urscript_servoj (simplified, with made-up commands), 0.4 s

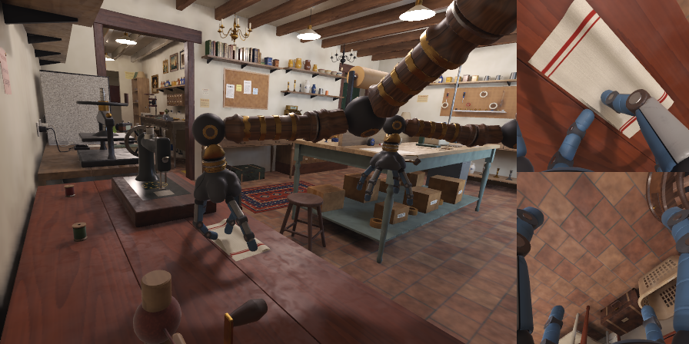R joints 70 51 -103 112 49 -95 -45, 554 -281 52, 0 0 -100, 0 100 0, 195, tips 0 -110 179, 109 0 179, 0 109 179, -109 0 179. L joints -26 56 96 92 -52 -96 22, 611 435 33, 0 -17 -99, 1 -98 17, 22, tips 0 10 179, 139 0 161, 0 -32 176, -139 0 161. Torso joints 401. Camera 0 778 362, 78 -58 -22, -58 -81 5
right: servoj([1.2290, 0.8868, -1.7896, 1.9602, 0.8595, -1.6500, -0.7932])
right: rq_move(0)
right: set_thumb([0.000, -0.110, 0.179])
right: set_index([0.109, 0.000, 0.179])
right: set_middle([0.000, 0.109, 0.179])
right: set_ring([-0.109, 0.000, 0.179])
left: servoj([-0.4616, 0.9714, 1.6735, 1.6097, -0.9041, -1.6705, 0.3858])
left: rq_move(226)
left: set_thumb([0.000, 0.010, 0.179])
left: set_index([0.139, 0.000, 0.161])
left: set_middle([0.000, -0.032, 0.176])
left: set_ring([-0.139, 0.000, 0.161])
set_torso([0.401])

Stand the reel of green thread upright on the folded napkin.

right: servoj([1.2286, 0.8873, -1.7885, 1.9612, 0.8605, -1.6513, -0.7927])
left: servoj([-0.4517, 1.0266, 1.6215, 1.6821, -0.9599, -1.7405, 0.3660])
left: rq_move(211)
left: set_index([0.140, 0.000, 0.160])
left: set_middle([0.000, -0.045, 0.178])
left: set_ring([-0.140, 0.000, 0.160])
